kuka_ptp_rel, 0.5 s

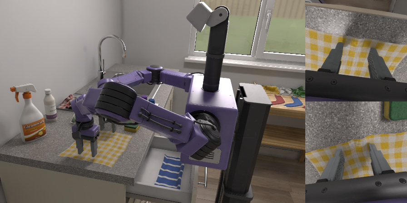R joints 89 29 91 95 54 111 123, 500 -66 942, 0 0 -100, -100 6 0, 52. L joints 127 26 44 98 -37 -74 -23, 511 137 943, -1 0 -100, 100 -6 -1, 52. Torso joints 733. Base. Camera 97 902 1555, 17 -90 -41, -98 -21 4

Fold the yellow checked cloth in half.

R: PTP_REL {A1 -1.28, A2 -0.74, A3 -0.36, A4 -0.63, A5 -0.57, A6 -1.24, A7 0.73}
L: PTP_REL {A1 -1.79, A2 -2.51, A3 0.07, A4 -1.33, A5 -0.76, A6 1.74, A7 0.82}
